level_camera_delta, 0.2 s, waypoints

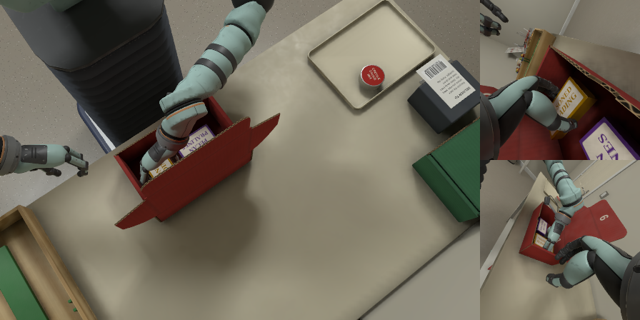R -318 795 217, 8 99 -12, 99 -6 15, 30, tips 12 18 104, 17 61 105, 3 61 105. L -162 935 249, 14 97 -20, 81 0 58, 51, tips 13 -8 105, 17 -71 105, 3 -72 105. Base. Camera 966, 1 96 29, 100 -1 0

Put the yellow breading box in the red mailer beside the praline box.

R500500500500500500499t500500500i500501500m500500500 L500506501500500500485t500490499i501506500m500504500 B500500500
